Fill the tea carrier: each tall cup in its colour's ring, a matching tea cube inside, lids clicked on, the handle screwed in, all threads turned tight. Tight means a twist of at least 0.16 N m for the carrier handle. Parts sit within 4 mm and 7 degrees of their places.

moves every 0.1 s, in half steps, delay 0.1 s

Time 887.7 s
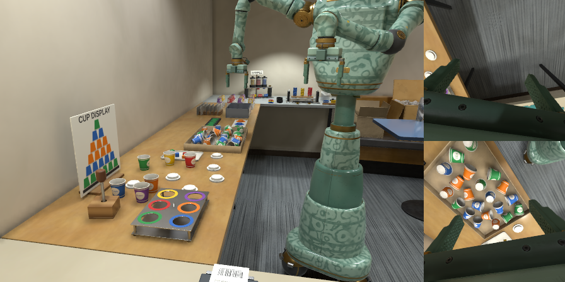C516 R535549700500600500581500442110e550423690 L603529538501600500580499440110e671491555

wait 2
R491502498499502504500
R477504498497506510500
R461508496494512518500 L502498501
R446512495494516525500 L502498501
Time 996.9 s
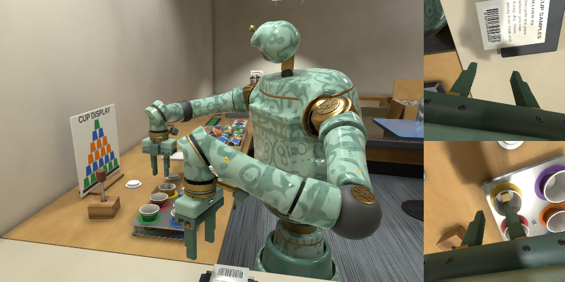C516 R455605503500600499596500470033e470560573 L495601389500600500448500415057e562567368

R494500618500516500500
R493500615500516500500e548496596
R492500617503516500500e553494590
R493500615503514500500
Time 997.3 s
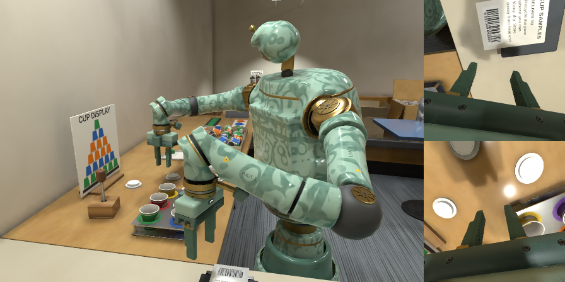C516 R454604527500600499591500459033e478558595 L495601389500600500448500415057e562567368

R493500615501516498500
R493500615500516500500
R493500612502514501500
R493500615502516501500
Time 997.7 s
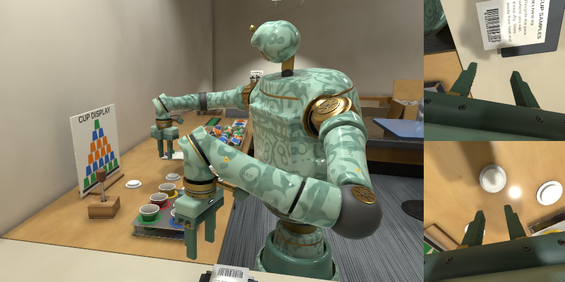C516 R452605550500600499586499449033e491555612 L495601389500600500448500415057e562567368

R495500614501516498500
R494500611501514498500
R493500612500514500500
R493498612502516501500
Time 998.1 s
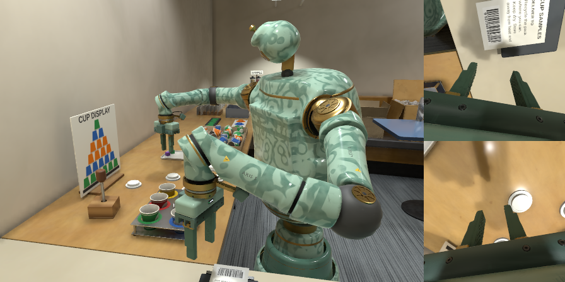C516 R451605574501600499580499440033e504549623 L495601389500600500448500415057e562567368

R493498615502516501500
R495500614500516500500
R494500611500516500500
R495500614503516500500
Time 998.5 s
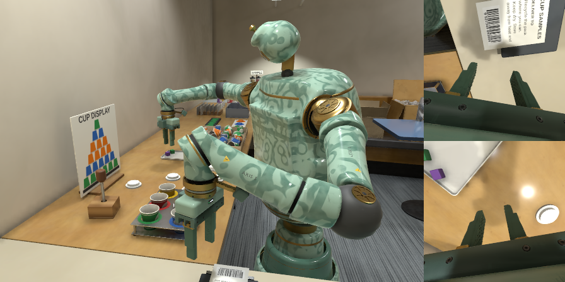C516 R449605598500600499573499432033e514543628 L495601389500600500448500415057e562567368

R493500612503518500500
R494502611500520500500
R495510606500516500500
R496520595502510501500
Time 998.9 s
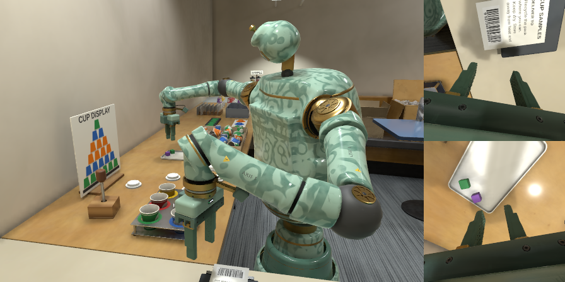C516 R447605621501600499563499423033e518541630 L495601389500600500448500415057e562567368

R497528568502506501500
R497532538
R498522513
R499508504
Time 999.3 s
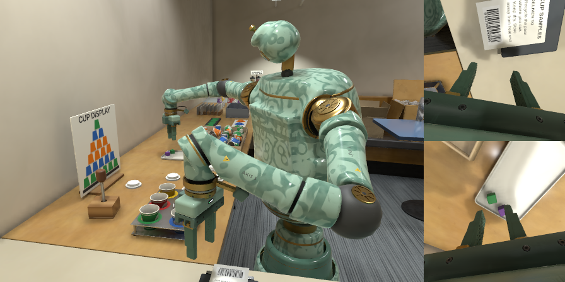C516 R447610636500600499559499419033e517542629 L495601389500600500448500415057e562567368

hold
hold
hold
R501512498
R501528498
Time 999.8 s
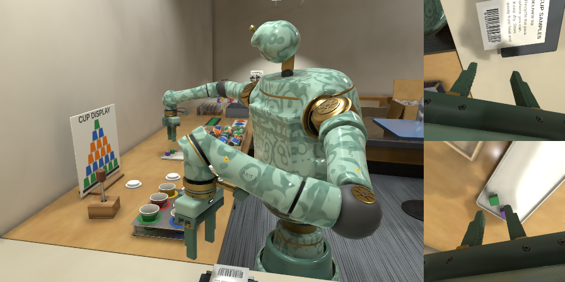C516 R446612637500600500559500419033e517542629 L495601389500600500448500415057e562566368

R500548500
R498560499
R498554499
R500538500
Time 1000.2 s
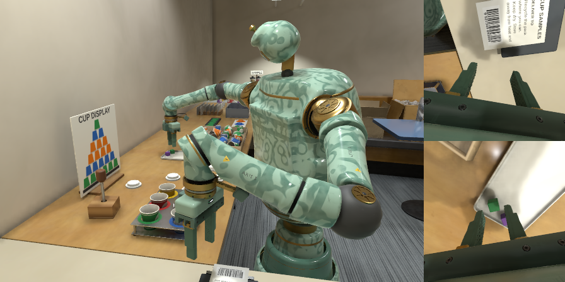C516 R446620637500600499559499419033e515545628 L495601389500600500448500415057e562567368

R500520500
R502510501
hold
hold
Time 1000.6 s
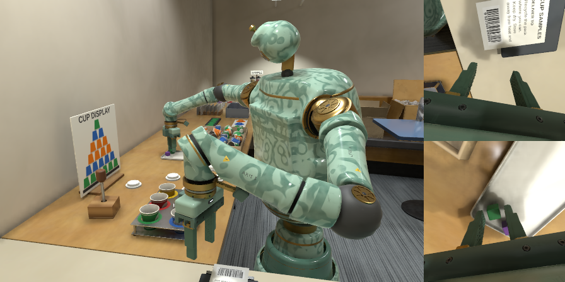C516 R446626637500600500559500419033e514547628 L495601389500600500448500415057e562566368

R500498500500500500483
hold
hold
hold
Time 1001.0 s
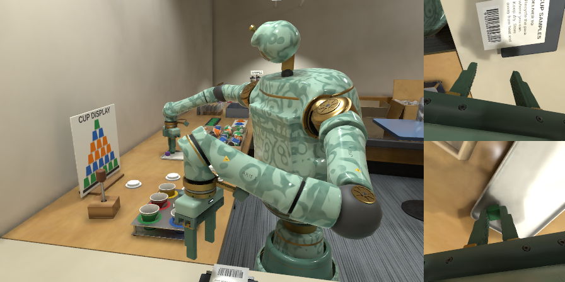C516 R446626637500600500559500419019e513547628 L495601389500600500448500415057e562566368

R501498498500500500496
hold
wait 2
R502480501
R501456498
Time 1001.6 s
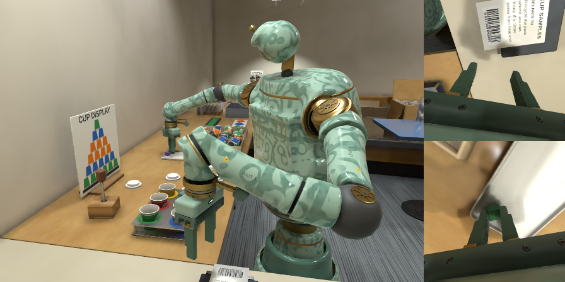C516 R446626636500600500559500419019e514547628 L495601389500600500448500415057e562567368

R501428488
R502410474
R503410450
R504428425500498500500
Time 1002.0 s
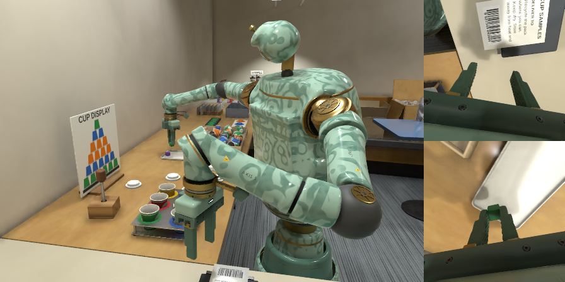C516 R446613634500600500559500419019e517542629 L495601389500600500448500415057e562566368

R504452405500488500500
R503474392498480499500
R504490388498480499500
R504498385498482499500
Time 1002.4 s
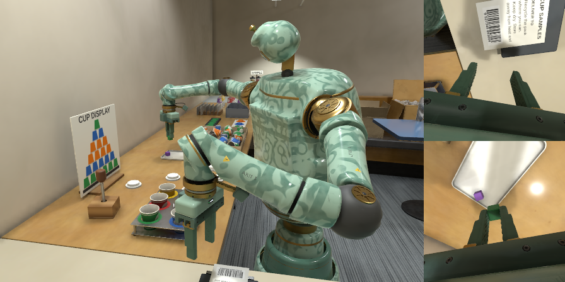C516 R447602616500600500565501424019e518540629 L495601389500600500448500415057e562566368

R504500385498484499500
R505500384498486499500
R505500386500488500500e454524478
R507500385500486500500
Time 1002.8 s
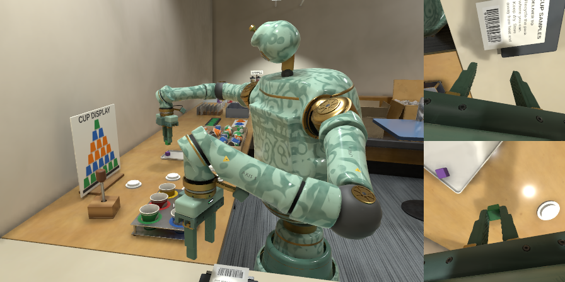C516 R448602592500600500574500432019e511545627 L495601389500600500448500415057e562566368

R504498385498486499500
R505500386498486499500
R505498386497486500500
R505498386499486502500
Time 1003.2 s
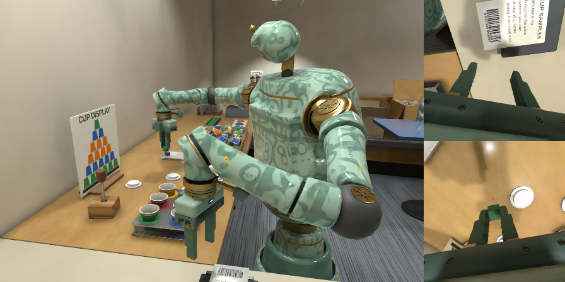C516 R449602568500600500580500440019e499551619 L495601389500600500448500415057e562566368

R505500386500486500500
R505500386500488500500
R505498386498488499500
R505498386498486499500
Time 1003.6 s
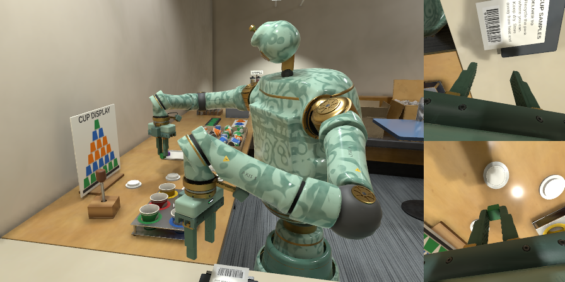C516 R450602545500600501585500448019e486556606 L495601389500600500448500415057e562566368

R505500386497486500500
R505500386499486502500
R505498386499486502500
R507498385500486500500e466510399
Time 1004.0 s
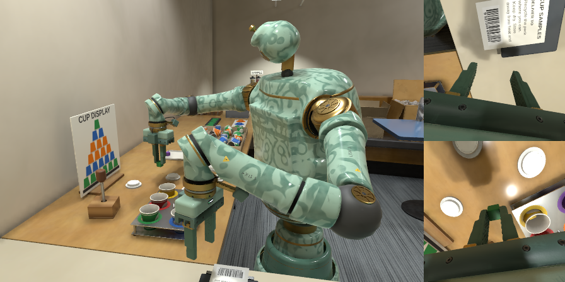C516 R451602521500600500590500456019e475557588 L495601389500600500448500415057e562566368

R505498386498486499500
R507500388497486500500
R505500386499486502500
R504498388499486502500
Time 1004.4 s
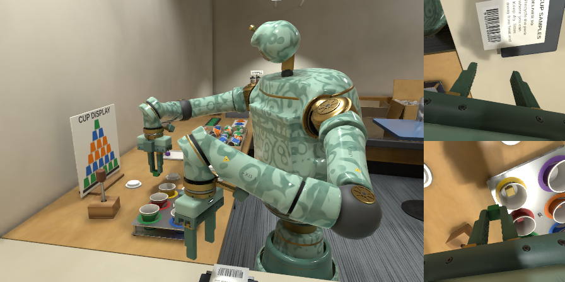C516 R452602497501600500594499466019e469558566 L495601389500600500448500415057e562566368

R504498388499486502500e504506388
R505500391499484502500
R505504394497484500500
R506506399497486500500
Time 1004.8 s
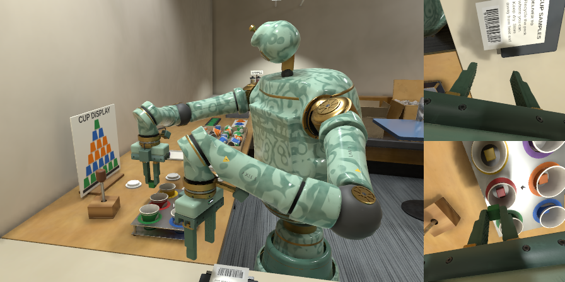C516 R453602474501600501597500476019e469558542 L495601389500600500448500415057e562567368

R504512425
R502516451
R500512477
hold
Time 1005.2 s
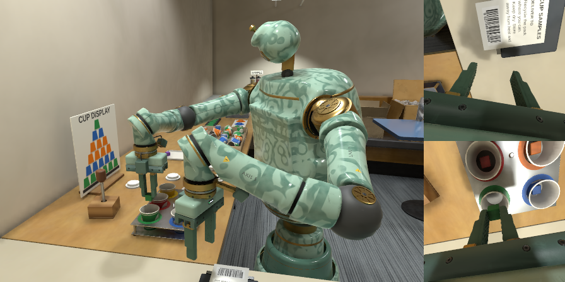C516 R453604457500600500598500482019e474558525 L495601389500600500448500415057e562566368

hold
R500500503
hold
hold
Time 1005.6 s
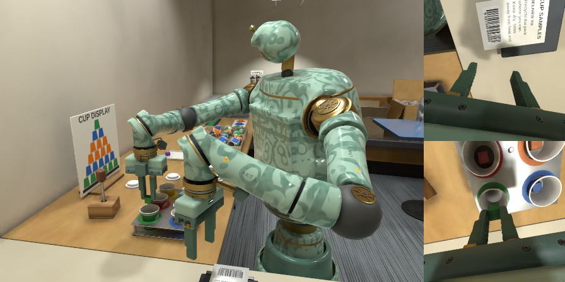C516 R453605456500600500598500482019e475559524 L495601389500600500448500415057e562567368

hold
R499512502
R498526503
R500542503
R499550502
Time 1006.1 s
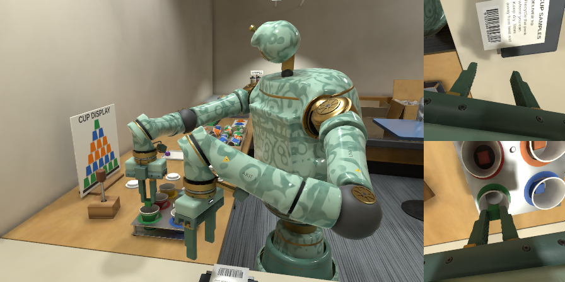C516 R453608456500600500598500482019e475560525 L495601389500600500448500415057e562567368

R502548501
R502536501
R502518501
R500508500500500500510
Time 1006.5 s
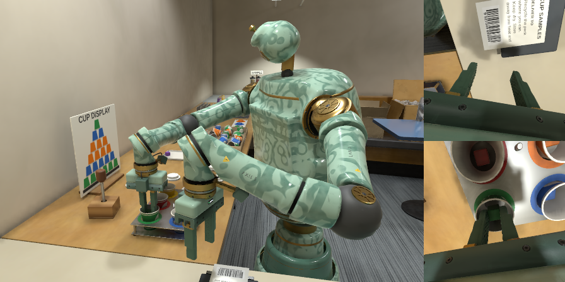C516 R453617456500600500598500482019e477566525 L495601389500600500448500415057e562567368

R500502500500500500503
hold
hold
hold
hold
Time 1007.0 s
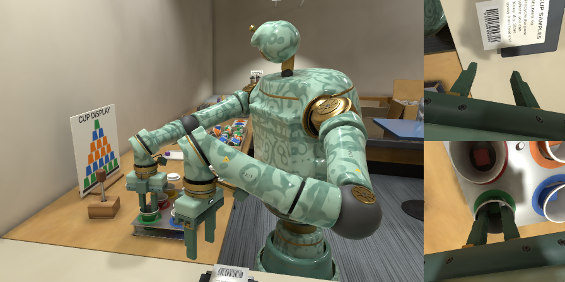C516 R453618456500600500598500482022e477566525 L495601389500600500448500415057e562567368

hold
R502480501
R502460504
R499442524
R496438552
R493452582500506500500
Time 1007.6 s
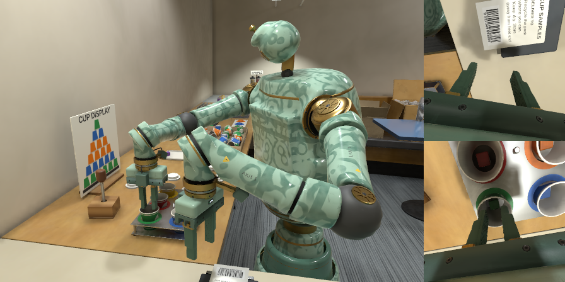C516 R453611458500600500598500482022e475563527 L495601389500600500448500415057e562567368

R493474602500512500511
R494490611501514498500
R493496615501514498500e490504610
R493498615501514498500e498506609
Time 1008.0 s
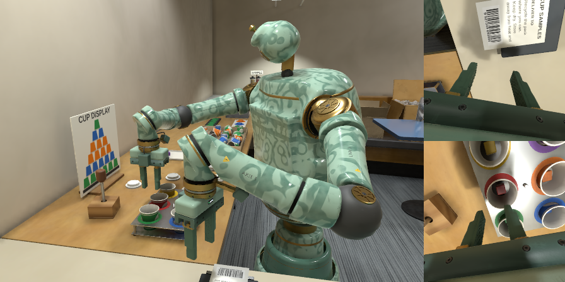C516 R452605477500600499597500476033e469561547 L495601389500600500448500415057e562567368

R493500615501512498500e507504608
R493500615501510498500
R492500614503512500500
R495502614503512500500
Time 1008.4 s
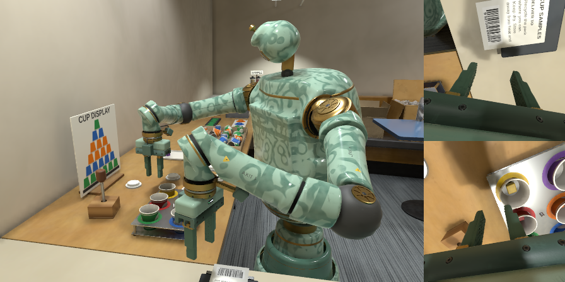C516 R450604501500600499595500467033e470561570 L495601389500600500448500415057e562566368

R493500615501512498500
R493500615501512498500
R493500612500512500500e544498588
R493500612500510500500
